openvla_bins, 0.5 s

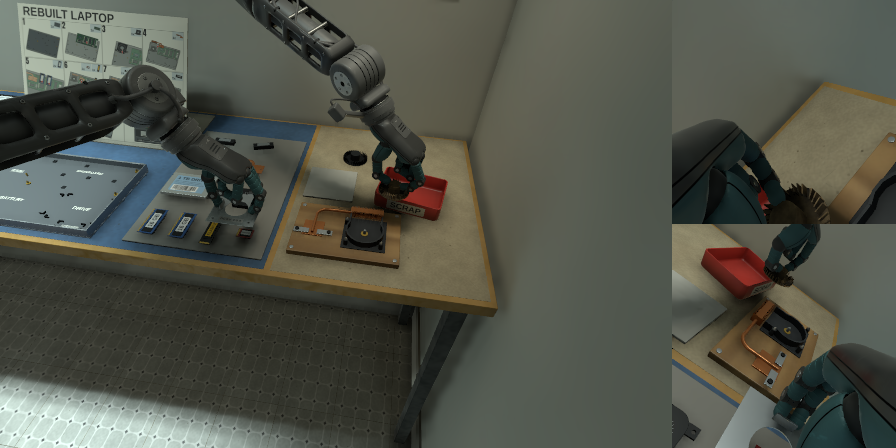R -182 -39 689, -3 73 68, 99 12 -9, 49, tips 15 15 124, 24 79 125, 6 79 125, -10 42 56. L 116 -72 743, -4 73 69, -89 -34 31, 9, tips 18 -29 107, 19 -63 108, 6 -44 63, -10 -42 56. Base. Camera 533, 4 -73 -69

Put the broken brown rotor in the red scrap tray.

128 128 128 128 128 128 91 128 128 128 128 128 128 128 128 128 128 128 128 165 109 170 129 111 110 0 128 128 128 128 128 128 128 128 128 128 128 128 128 128 128
